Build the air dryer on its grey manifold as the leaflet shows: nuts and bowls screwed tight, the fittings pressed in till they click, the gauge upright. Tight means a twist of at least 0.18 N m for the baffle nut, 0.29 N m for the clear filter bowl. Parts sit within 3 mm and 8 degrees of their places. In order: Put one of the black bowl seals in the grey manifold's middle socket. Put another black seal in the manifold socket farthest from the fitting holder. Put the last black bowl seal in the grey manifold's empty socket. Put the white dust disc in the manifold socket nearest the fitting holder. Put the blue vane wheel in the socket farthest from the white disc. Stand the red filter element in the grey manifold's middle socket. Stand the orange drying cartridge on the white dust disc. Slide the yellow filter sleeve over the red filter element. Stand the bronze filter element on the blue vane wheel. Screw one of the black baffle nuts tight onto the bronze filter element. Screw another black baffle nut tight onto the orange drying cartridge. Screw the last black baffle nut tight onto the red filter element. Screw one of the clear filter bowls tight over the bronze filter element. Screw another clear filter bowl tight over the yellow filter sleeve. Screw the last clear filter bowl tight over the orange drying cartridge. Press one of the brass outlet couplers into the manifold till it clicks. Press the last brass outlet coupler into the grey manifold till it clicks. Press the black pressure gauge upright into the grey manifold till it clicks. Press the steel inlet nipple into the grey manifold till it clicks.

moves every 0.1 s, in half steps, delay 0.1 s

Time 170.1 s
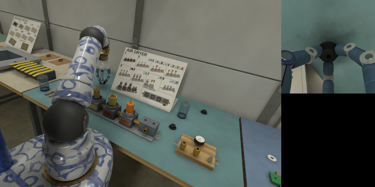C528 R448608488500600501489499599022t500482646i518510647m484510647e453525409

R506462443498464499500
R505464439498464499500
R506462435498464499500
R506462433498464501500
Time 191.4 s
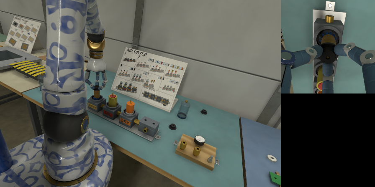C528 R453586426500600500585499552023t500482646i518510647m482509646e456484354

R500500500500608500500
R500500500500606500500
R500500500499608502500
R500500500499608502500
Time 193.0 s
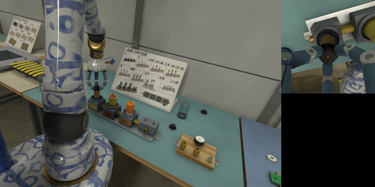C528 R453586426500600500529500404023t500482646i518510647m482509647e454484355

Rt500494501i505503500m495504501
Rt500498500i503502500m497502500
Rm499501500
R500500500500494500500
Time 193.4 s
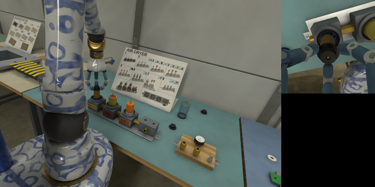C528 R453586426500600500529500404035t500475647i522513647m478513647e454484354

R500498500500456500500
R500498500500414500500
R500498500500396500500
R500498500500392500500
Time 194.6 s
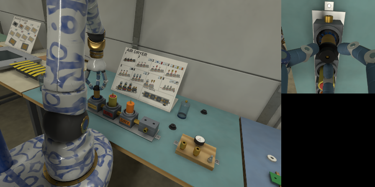C528 R453586426500600500576500565035t500475647i522513647m478513646e456484355

R501498498500394500500
R500500500500394500500
R500500500500394500500
R500500500500394500500
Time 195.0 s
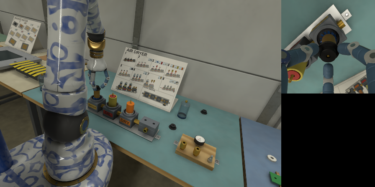C528 R453586426500600500504500600035t500475647i522513647m478513646e456484354

R500500500500394500500
R500500500500394500500
R500500500500394500500
R500500500500394500500
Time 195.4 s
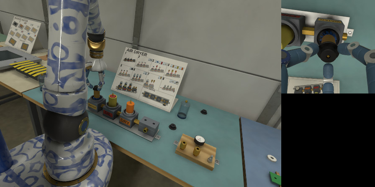C528 R453586426500600500429500571035t500475647i522513647m478513646e457484354

R500500500500394500500
R500498500500394500500
R500498500500394500500
R500500500502394501500
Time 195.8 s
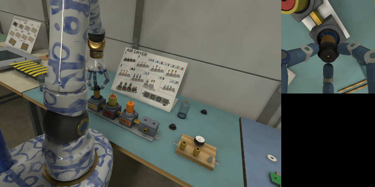C528 R453586426500600500400500496035t500475647i522513647m478513646e458484354

R500502500502394501500
R500502500500396500500
R500502500500394500500
R500504500500400500500
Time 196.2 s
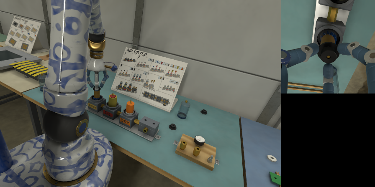C528 R453586426500600500435500424035t500475647i522513647m478513646e459484355

R501502498500438500500
hold
hold
hold
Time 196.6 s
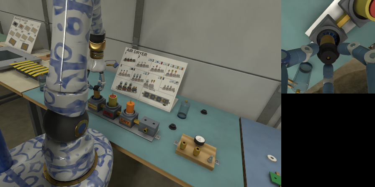C528 R453587426500600500477500403035t500475647i522513647m478513646e459484355

Rt500505500i496497500m504497500
hold
Rt500505500i496497500
Rt500499500i495498500
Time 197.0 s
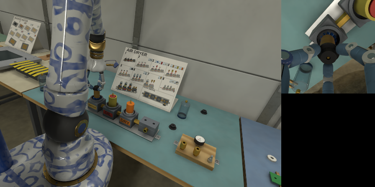C528 R453587426500600500477500403028t500478647i519511647m480511647e459484355

Rt500506498i493496497m507496497
Rt500507497i491495496m509495496
R499502502500524500500t500508497m509495496
R499502502500566500500t500507498i491495496m510495496
R500502500500594500500t500507497i490494495m511494495
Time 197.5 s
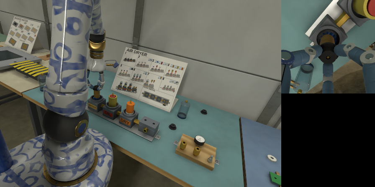C528 R453586426500600500469500405023t500481646i517510646m482510646e459484355

R500502500500604500500t500508496i488494494m512493494
R500504500500608500500t500509496i487493494m513492494
R499504502500606500500t500510496i486493493m514492493
R499504502500606500500i485492492m515491492
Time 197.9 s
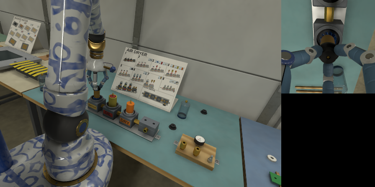C528 R453586426500600500412500452023t500482646i517509646m482510646e458484354

R499506502500606500500t500511495i484492492m516491492
R499508502500606500500t500512495i483491491m517490491
R499508502500606500500t500513494i482490490m518490490
R499508502500604500500t500514493i481490489m519489489
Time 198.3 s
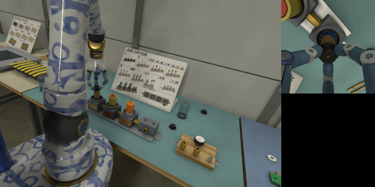C528 R453586426500600501405500531023t500482646i518509646m482510646e458484355

R499508502500604500500t500515493i480489489m520489489
R501508502500608500500i479489488m521488488
R499508502500606500500t500516492i478488487m522488487
R499508502500606500500t500517491i477488486m523487486
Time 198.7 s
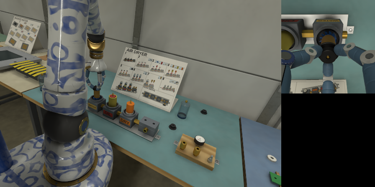C528 R453587426500600501456500590023t500482646i518509646m483510646e457484354

R499508502500604500500t500518491i476487485m524487485
R499508502500604500500t500519490i475487484m524486484
R499508502500606500500t500520489i474487483m525485483
R501508502500582500500i472488482m524483483
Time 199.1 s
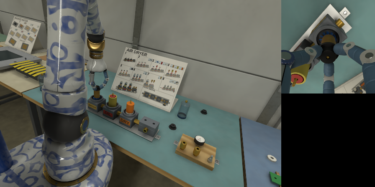C528 R453587426501600501534499594023t500482646i519506646m484512646e456484355

R502508501500542500500t500521489i470490482m524480482
Rt500521489i468492482m523478482
R499508502t500522488i467492480m523477481
Ri466492480m524477480
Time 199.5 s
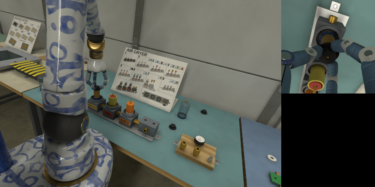C528 R453587426501600501566499576024t500483645i522501645m488516645e456484354

Rt500520489i470489481m524482482
Rt500510495i481495491m512488492
Rt500497500i496503499m498497499
Rt500492502i502507501m493500501
Rt500491502i503509501m491500501
Rt500491503i503509502m491499502
Rt500491503i502509501m494497501
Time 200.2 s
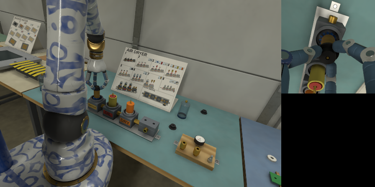C528 R453587426501600500566499575028t500480645i522505646m483516646e456484355

Ri499508501m498497501
Rt500499500i498503500m500498500
Rt500503499i498500500
Ri499498500
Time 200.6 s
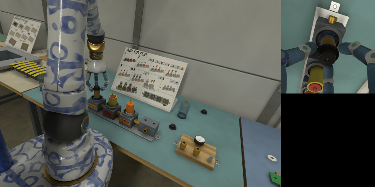C528 R453588426501600500566499575038t500472647i523515647m478513647e456484355

R500486500t500500499i502500500m497501500
R500464500
R505454497500498500500
R516458496499494502500m499500500
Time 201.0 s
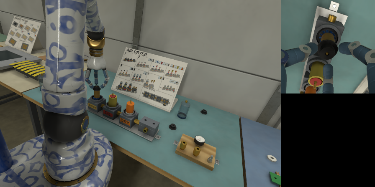C528 R453583426501600501566499575039t500472646i524514647m476514647e456484353

R529468494499486502500
R543482489498478499500
R554492486498472499500
R564496485500466500500
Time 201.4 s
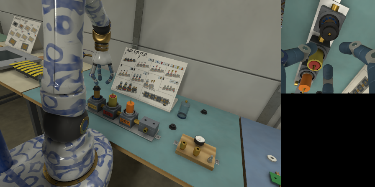C528 R461577424500600500555500583040t500472646i524514647m475514647e456483349

R571500483501464498500
R578506480501464498500
R583508480500464500500
R585510480498464499500
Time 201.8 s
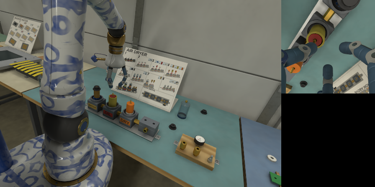C528 R477577420500600501531499595040t500472646i524514647m475514647e458483347

R587512479499464498500
R587512479501464498500
R585514478501464498500
R585516478501464498500
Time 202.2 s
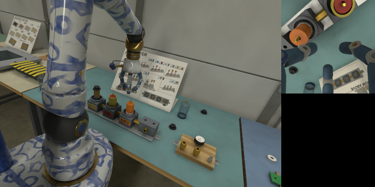C528 R496580416500600500503500600040t500472646i524514647m475514647e461483349

R585518480500464500500
R585518480501464498500
R587522479501464498500
R585524478501462498500
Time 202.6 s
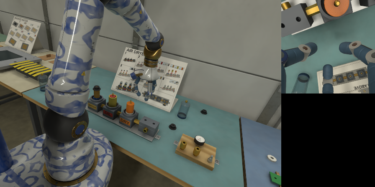C528 R515584411500600501476499597040t500472646i524514647m475514647e468485354

R585526478501462498500
R585528478501464498500
R583530480499464498500
R576532482499464498500e545524523
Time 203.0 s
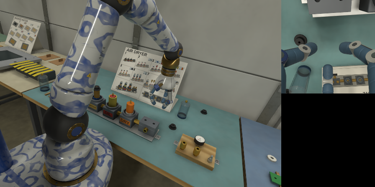C528 R534590406499600500449499586040t500472646i524514647m475514647e478489359

R571536483501466498500e546526521
R567542483501470498500
R554546486501478498500
R533544493
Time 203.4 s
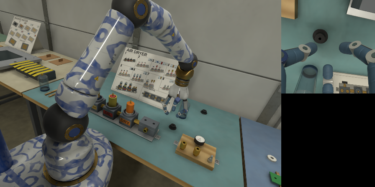C528 R550599403499600500430500571040t500472646i524514647m475514647e489495364

R515532498501498498500
R504514499
hold
hold
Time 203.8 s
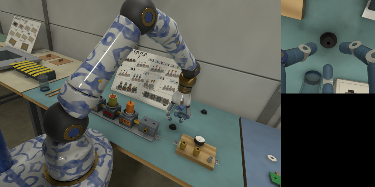C528 R553605402500600500428500569040t500472646i524514647m475514647e495499366

hold
R500526500
R500552500
R499558502
